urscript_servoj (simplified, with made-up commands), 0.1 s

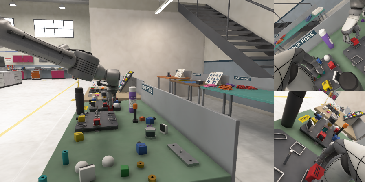R joints 66 17 -70 68 75 -47 -10, 707 107 84, -1 0 -100, 35 94 0, 29, tips 15 27 134, 26 72 135, 7 72 135, -11 47 60. L joints 47 91 -57 123 67 -44 35, 593 392 258, -1 0 -100, -94 34 1, 45, tips 14 -20 134, 25 -81 136, 7 -81 135, -11 -44 71. Torso joints 764. Base. Camera 260 -934 349, 53 84 -15, 85 -53 -1
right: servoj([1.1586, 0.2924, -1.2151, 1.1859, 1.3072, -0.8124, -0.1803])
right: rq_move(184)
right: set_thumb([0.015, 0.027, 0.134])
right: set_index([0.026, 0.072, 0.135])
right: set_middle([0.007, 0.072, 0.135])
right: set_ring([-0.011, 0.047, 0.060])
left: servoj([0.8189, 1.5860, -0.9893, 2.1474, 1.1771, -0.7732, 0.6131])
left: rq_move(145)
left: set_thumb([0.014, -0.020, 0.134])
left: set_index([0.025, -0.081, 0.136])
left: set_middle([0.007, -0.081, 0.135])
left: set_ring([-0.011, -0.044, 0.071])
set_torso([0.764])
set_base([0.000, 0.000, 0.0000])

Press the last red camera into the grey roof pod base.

right: servoj([1.1647, 0.2978, -1.2337, 1.1875, 1.3104, -0.7938, -0.1749])
right: rq_move(221)
right: set_thumb([0.017, 0.055, 0.125])
right: set_index([0.024, 0.059, 0.131])
right: set_middle([0.006, 0.058, 0.129])
right: set_ring([-0.011, 0.046, 0.060])
left: servoj([0.8182, 1.5858, -0.9895, 2.1468, 1.1773, -0.7718, 0.6127])
left: set_thumb([0.014, -0.019, 0.134])
set_base([0.000, 0.000, 0.0001])
